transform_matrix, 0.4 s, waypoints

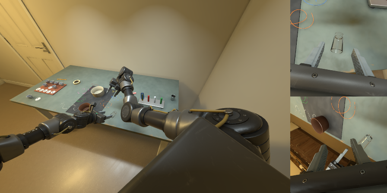R 718 -183 170, 24 60 -76, -41 -65 -64, 52. L 628 -84 77, 31 -67 -67, -91 -41 0, 61. Camera 115 -50 685, 57 -44 -70, -61 -79 0
right matrix: 0.879 -0.409 0.244 0.718 -0.468 -0.647 0.602 -0.183 -0.088 -0.644 -0.760 0.170; gripper: 0.052
left matrix: 0.273 -0.912 0.307 0.628 -0.614 -0.411 -0.674 -0.084 0.741 -0.005 -0.672 0.077; gripper: 0.061

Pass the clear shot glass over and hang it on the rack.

left matrix: 0.282 -0.908 0.309 0.641 -0.606 -0.418 -0.676 -0.115 0.744 0.004 -0.669 0.021; gripper: 0.053
